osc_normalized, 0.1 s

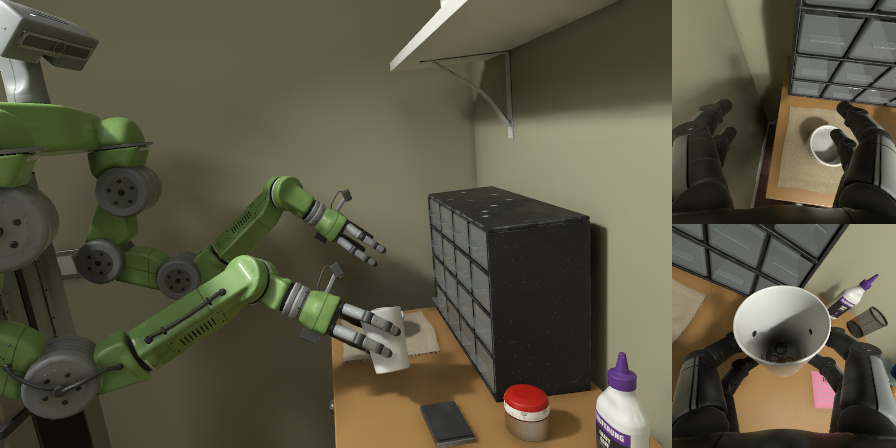R 588 -108 115, 86 -15 -50, 11 -88 46, 59, tips 18 -38 146, 18 36 146, -18 34 146, -18 -36 146. L 608 246 183, 75 8 -65, 11 -99 0, 117, tips 19 67 146, 18 -66 147, -18 -67 147, -18 67 147. Camera 530 -804 471, 0 98 -20, 99 -3 -12

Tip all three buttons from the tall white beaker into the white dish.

[0.029, 0.076, 0.010, -0.080, 0.001, 0.065, 0.30, 0.000, 0.000, 0.000, 0.000, 0.000, 0.000, 0.000, 0.000, 0.000, 0.000, 0.000, 0.000, 0.020, 0.093, -0.003, -0.001, 0.013, 0.003, -0.86, 0.000, 0.000, 0.000, 0.000, 0.000, 0.000, 0.000, 0.000, 0.000, 0.000, 0.000, 0.000]
